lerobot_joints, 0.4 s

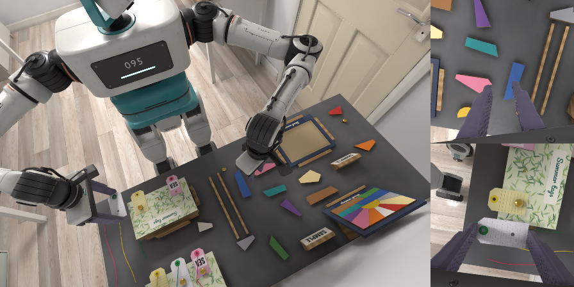R joints 80 59 -76 115 -87 90 140, 408 -223 939, -2 15 -99, 100 10 0, 85. L joints 82 46 -78 100 85 -96 76, 475 224 930, 0 0 -100, 39 -92 0, 34. Torso joints 361. Base. Camera 680 73 1598, -47 10 -88, 36 93 -9
{"right_j1.pos": 80.1, "right_j2.pos": 58.6, "right_j3.pos": -76.2, "right_j4.pos": 114.7, "right_j5.pos": -86.8, "right_j6.pos": 90.3, "right_j7.pos": 140.2, "right_grip.pos": 66, "left_j1.pos": 81.7, "left_j2.pos": 45.9, "left_j3.pos": -78.3, "left_j4.pos": 99.6, "left_j5.pos": 85.2, "left_j6.pos": -96.4, "left_j7.pos": 75.8, "left_grip.pos": 27, "t1.pos": 361.2, "forward.pos": 0.0, "left.pos": 0.0, "turn_left.pos": 0.0}

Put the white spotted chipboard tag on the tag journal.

{"right_j1.pos": 80.1, "right_j2.pos": 50.4, "right_j3.pos": -77.5, "right_j4.pos": 114.8, "right_j5.pos": -88.9, "right_j6.pos": 89.3, "right_j7.pos": 149.9, "right_grip.pos": 64, "left_j1.pos": 80.3, "left_j2.pos": 62.9, "left_j3.pos": -79.5, "left_j4.pos": 102.6, "left_j5.pos": 86.2, "left_j6.pos": -92.7, "left_j7.pos": 60.5, "left_grip.pos": 27, "t1.pos": 359.8, "forward.pos": 0.0, "left.pos": 0.0, "turn_left.pos": 0.0}
